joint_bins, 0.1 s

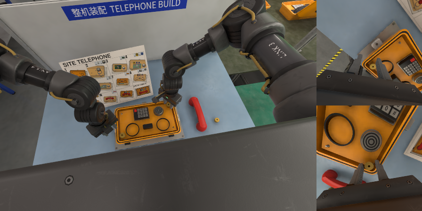R joints 85 12 -126 102 -54 -12 -130, 436 -123 895, 0 0 -100, 79 61 0, 34. L joints 85 21 -125 129 -63 -26 -132, 331 181 932, 0 0 -100, 57 -82 0, 40. Torso joints 884. Base. Camera 112 -10 1559, 44 -8 -90, -17 -99 0

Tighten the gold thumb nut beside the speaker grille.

127 129 130 128 126 127 139 37 128 128 128 128 128 128 128 94 128 128 128 128
